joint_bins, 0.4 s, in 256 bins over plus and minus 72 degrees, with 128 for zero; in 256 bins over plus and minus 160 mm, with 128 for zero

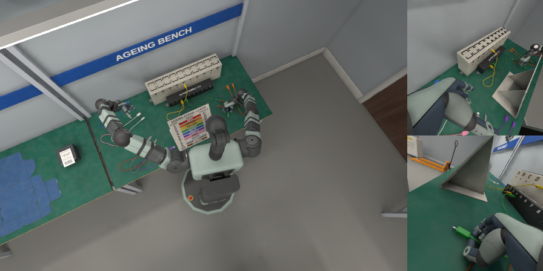R joints 63 22 30 21 -41 -73 -62, 474 -228 798, -42 8 -90, 18 98 1, 1, tips 15 28 91, 16 46 92, 6 36 62, -9 34 55. L joints 144 48 -8 69 -4 -79 -16, 450 420 1146, -54 -60 -59, -81 18 55, 60, tips 12 11 103, 13 -88 104, 5 -37 62, -8 -34 55. Torso joints 826. Base. Camera -194 143 2523, 29 -8 -95, -21 -98 2

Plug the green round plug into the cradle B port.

128 128 128 128 128 128 128 1 128 131 126 129 124 126 128 128 127 128 128 128 128 128 128 128 128 128 128 190 128 128 128 128 128 128 128 128 128 128 128 128 128 128 128 128
